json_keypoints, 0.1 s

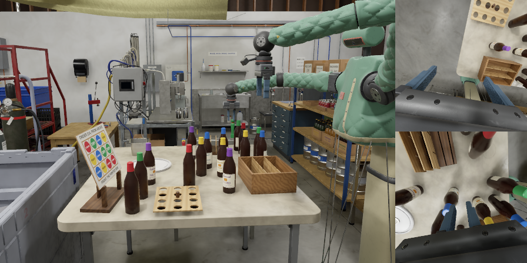R 724 -464 296, 0 1 -100, -100 4 0, 24. L 726 416 546, 0 0 -100, 0 -100 0, 110. Base. Camera 1054 1752 667, -4 -98 -20, -100 4 -1
{"right": {"points": [724.6, -465.3, 416.1, 746.4, -465.2, 296.0, 702.6, -463.6, 296.1]}, "left": {"points": [726.2, 416.2, 666.4, 726.2, 351.3, 546.3, 726.1, 481.3, 546.4]}, "base": [0.0, 0.0, 0.000]}

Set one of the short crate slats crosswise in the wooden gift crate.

{"right": {"points": [744.8, -522.1, 402.5, 766.9, -522.9, 282.6, 723.0, -520.8, 282.5]}, "left": {"points": [726.3, 416.2, 666.2, 726.2, 351.3, 546.1, 726.2, 481.3, 546.2]}}
